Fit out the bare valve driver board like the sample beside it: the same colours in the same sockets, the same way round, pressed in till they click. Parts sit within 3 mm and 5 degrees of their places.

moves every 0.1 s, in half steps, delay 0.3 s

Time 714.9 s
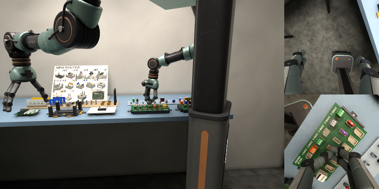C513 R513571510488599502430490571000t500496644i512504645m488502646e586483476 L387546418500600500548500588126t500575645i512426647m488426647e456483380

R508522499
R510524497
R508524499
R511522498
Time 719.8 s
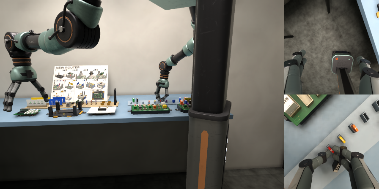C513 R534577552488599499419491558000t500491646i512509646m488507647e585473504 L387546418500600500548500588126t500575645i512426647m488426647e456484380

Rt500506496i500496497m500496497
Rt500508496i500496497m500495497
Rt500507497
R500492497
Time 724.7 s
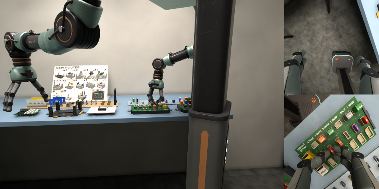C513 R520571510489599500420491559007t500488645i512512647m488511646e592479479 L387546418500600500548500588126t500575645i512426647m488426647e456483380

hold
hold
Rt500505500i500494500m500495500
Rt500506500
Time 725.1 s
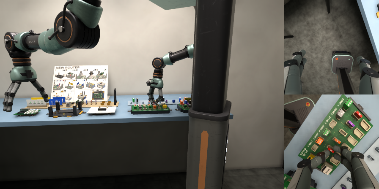C513 R520570510489599501430492571008t500487646i512512647m488512647e592479478 L387546418500600500548500588126t500575645i512426647m488426647e456483380

Rt500506500i500494500m500494500
Rt500503499i500497499
Rt500504498i500495498m500497499
Rt500508496i500492496m500495497
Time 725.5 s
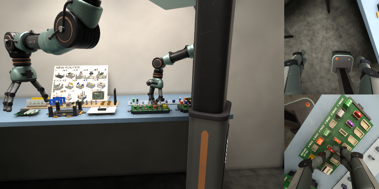C513 R520570510489599501430492571000t500491646i512508647m488509647e592479478 L387546418500600500548500588126t500575645i512426647m488426647e456483380

Rt500510494i500490495m500494496
R501496498t500509495
R501494498t500509496i500490496m500495498
R503494500t500507497i500493497m500497499
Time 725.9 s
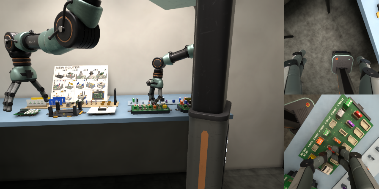C513 R520570510489599501430492571000t500494645i512507647m488504645e592479478 L387546418500600500548500588126t500575645i512426647m488426647e456483380

Rm500496499
R501502498t500507497i500494497m500495498
R502506497
R502508497
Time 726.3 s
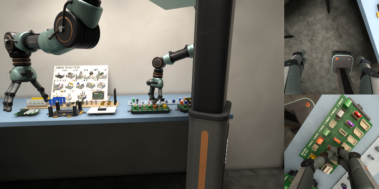C513 R520569510489599501430492571000t500496644i512504646m488504645e592479479 L387546418500600500548500588126t500575645i512426647m488426647e456483380

R503508500
R503508500
R503506500
R503506500t500505498i500494498m500497499
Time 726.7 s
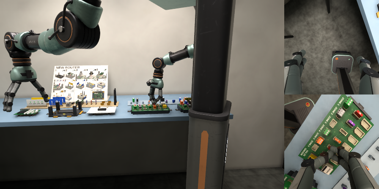C513 R520571510489599501430492571000t500497644i512504646m488504645e592479478 L387546418500600500548500588126t500575645i512426647m488426647e456483380

Rt500501500i500497499m500499500
hold
hold
hold
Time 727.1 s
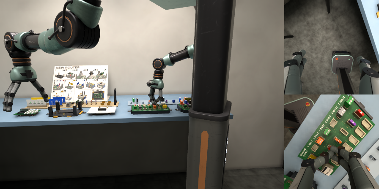C513 R520571510489599501430491571000t500497643i512505646m488504645e592479478 L387546418500600500548500588126t500575645i512426647m488426647e456483380

R504504498
R503502500
R501500498
Ri500497499
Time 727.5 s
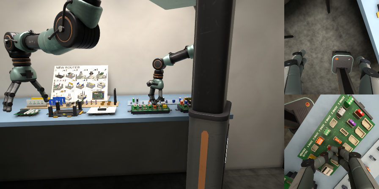C513 R520571510489599501430491571000t500496644i512505646m488504646e592479478 L387546418500600500548500588126t500575645i512426647m488426647e456483380

R501500498t500501500i500499500m500499500
Rt500499500i500501500m500501500
Rt500498500i500502500m500502500
Rt500496500i500504500m500504500
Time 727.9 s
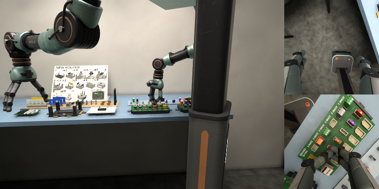C513 R520571510489599501430492571000t500496644i512505646m488504646e592479478 L387546418500600500548500588126t500575645i512426647m488426647e456483380

Rt500495500i500505500m500505500
R501498498t500494500i500506500m500505500
Rt500495501m500504501
Rt500496501m500503501
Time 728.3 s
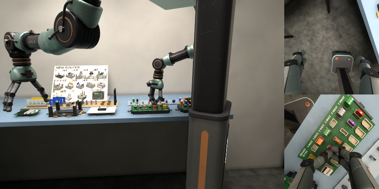C513 R520571510489599501430492571000t500493644i512508646m488507646e592480478 L387546418500600500548500588126t500575645i512426647m488426647e456483380

Ri500501500
hold
R501496498m500501500
Rt500497500i500502500m500503500
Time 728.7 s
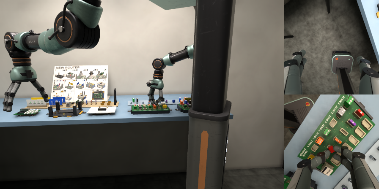C513 R520571510489599501430492571008t500487645i512513646m488512646e592480478 L387546418500600500548500588126t500575645i512426647m488426647e456483380

R501494498m500503500
R501490498t500495500i500504500m500505500
R501484498501500496500t500492500i500508500m500508500
R501482498500500490500
R498480499498500489500
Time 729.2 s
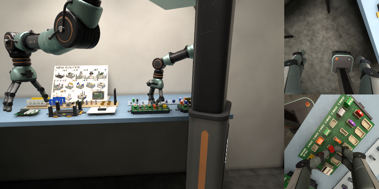C513 R520570510489599501430492571013t500484645i512515646m488515646e592479479 L387546418500600500548500588126t500575645i512426647m488426647e456483380

R498480499500500490500m500503500
R501484498502500491500
R502490497500502493500
R501494498
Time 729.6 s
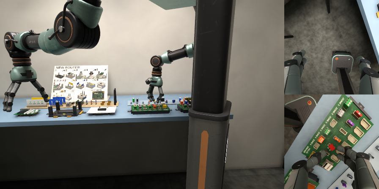C513 R520566510496600501430497571027t500477645i512521646m488521646e590480479 L387546418500600500548500588126t500575645i512426647m488426647e456483380

hold
R501498498
hold
hold
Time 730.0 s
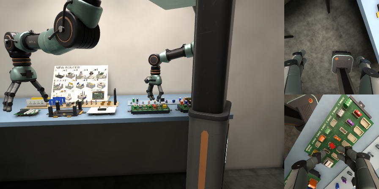C513 R520565510499600501430499572028t500477645i512522646m488522646e589481479 L387546418500600500548500588126t500575645i512426647m488426647e456483380

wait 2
Rt500491500i500509500m500509500
Rt500483500i500517500m500517500
R500498500500502500500t500475500i500525500m500524500
R500498503501504498500t500473500i500528500m500527500
R500498503503508500500t500478500i500523500m500522500
R499498504502510501500
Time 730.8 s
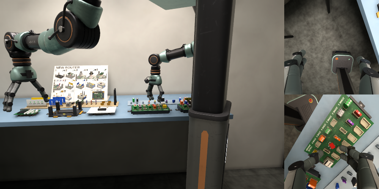C513 R520565510499600501430499572056t500463646i512535647m488536647e589481479 L387546418500600500548500588126t500575645i512426647m488426647e456483380

R500498507502514501500
R500498510504518501500
R500498513504522501500
R499498514504526501500
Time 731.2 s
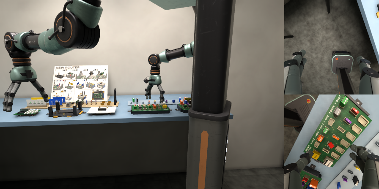C513 R520565511499600502436498577098t500442646i512557647m488557647e589481479 L387546418500600500548500588126t500575645i512426647m488426647e456483380

R499498517506528502500
R499500517506528502500
R501498518506528502500
R498498519506528502500
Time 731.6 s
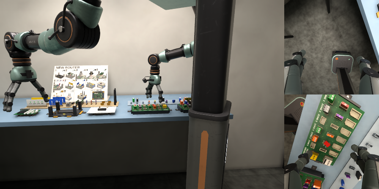C513 R519565515499600506451495587099t500441646i512558647m488557647e589481480 L387546418500600500548500588126t500575645i512426647m488426647e456483380

R498498519506528505500
R498500516506526505500
R499500514505526504500
R498502513503524502500
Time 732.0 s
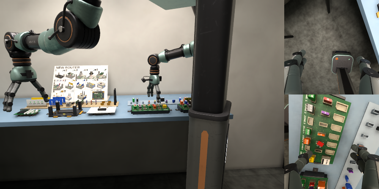C513 R519565519499599510469490595099t500441646i512558647m488557647e588481482 L387546418500600500548500588126t500575645i512426647m488426647e456483380

R500504513503520502500
R501506508503516502500
R501506506503512502500
R500508503503510502500
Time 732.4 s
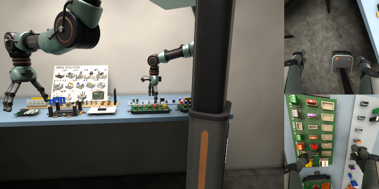C513 R519566523499599513486487598099t500441646i512558647m488557647e587481483 L387546418500600500548500588126t500575645i512426647m488426647e456483380

R502506501502506501500
R500504500500504500500
R500500500
hold
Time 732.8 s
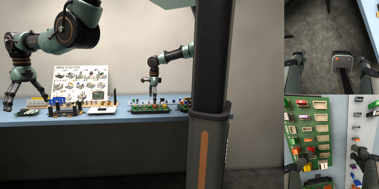C513 R519568524498599515494485599099t500441646i512558647m488557647e586482482 L387546418500600500548500588126t500575645i512426647m488426647e456484380

hold
hold
hold
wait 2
R500502500
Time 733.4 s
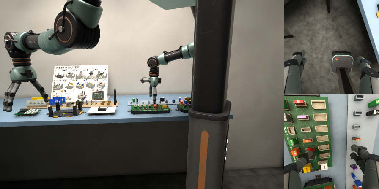C513 R519568524499599514494486599099t500441646i512558647m488557647e586482482 L387546418500600500548500588126t500575645i512426647m488426647e456484380

R502506501
R502508501
R501506498
R502504497
R504506498
hold
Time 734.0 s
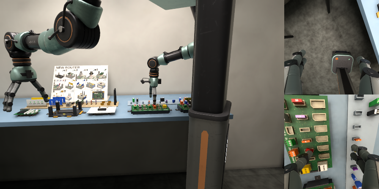C513 R518569524499599514494486599100t500441646i512558647m488557647e585482482 L387546418500600500548500588126t500575645i512426647m488426647e456483380

hold
R501506498t500499500
R500504497
R497504498
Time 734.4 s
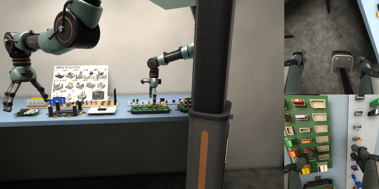C513 R518570524498599513494487599099t500441645i512558647m488557647e585482483 L387546418500600500548500588126t500575645i512426647m488426647e456483380

hold
R498504499
hold
hold
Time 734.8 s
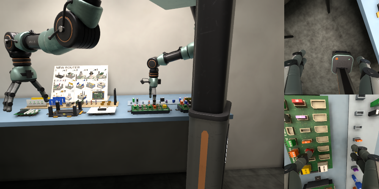C513 R518570524499599513494487599101t500440645i512558647m488557647e584483482 L387546418500600500548500588126t500575645i512426647m488426647e456483380

hold
R501502498t500501501
R501500498
R501498498
R501494498
R501490498t500501500
R501486498
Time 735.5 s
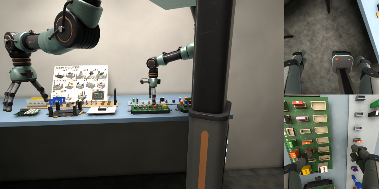C513 R518569524499599513494487599101t500440646i512558647m488557647e584483482 L387546418500600500548500588126t500575645i512426647m488426647e456483380

hold
hold
hold
R501498498t500508500i500492500m500492500
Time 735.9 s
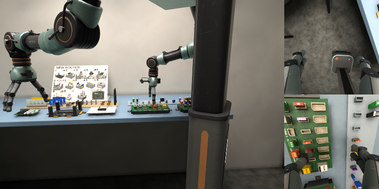C513 R517568524499599514494486599100t500441646i512558647m488557647e585482482 L387546418500600500548500588126t500575645i512426647m488426647e456484380

R501496498t500512500i500488500m500489500
Ri500488500m500489500
Rt500507500i500488500m500489500
Rt500504500i500488500m500488500
Rt500504500i500488500m500488500
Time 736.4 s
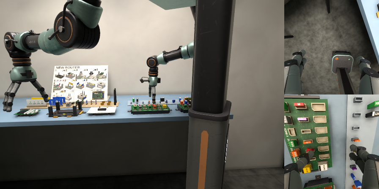C513 R517567524499599514494486599084t500449646i512550647m488550647e585482482 L387546418500600500548500588126t500575645i512426647m488426647e456484380

Rt500506500i500488500m500488500
Rt500508500i500488500m500488500
Rt500510500i500488500m500488500
Rt500512500i500488500m500487500
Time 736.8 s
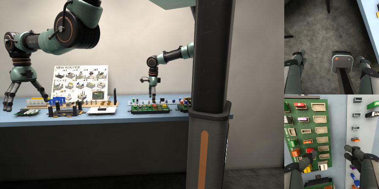C513 R518567524499599514494486599065t500455646i512537647m488537647e585482482 L387546418500600500548500588126t500575645i512426647m488426647e456484380

Rt500512500i500495500m500494500
Rt500513500i500495500m500494500
Rt500507500i500499500m500498500
Rt500503499i500494499m500494499
